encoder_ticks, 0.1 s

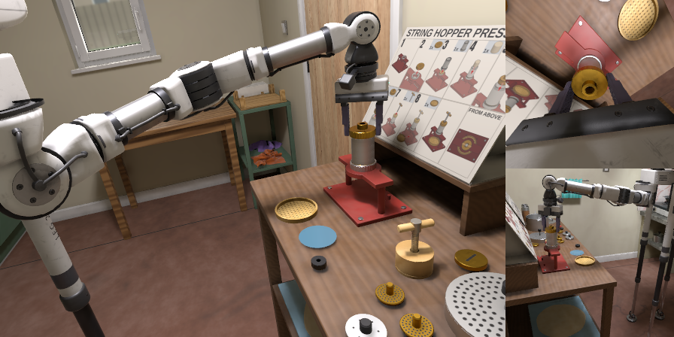R joints -51 98 85 52 87 99 113, 850 279 194, 1 1 -100, -91 42 0, 59. Torso joints 671. Base. Camera 593 -474 467, -2 92 -40, 99 -5 -15
1471,3168,3013,2641,3039,3174,3335,59,671,0,0,2048

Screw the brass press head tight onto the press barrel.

1474,3171,3008,2637,3035,3182,3568,50,672,0,0,2048
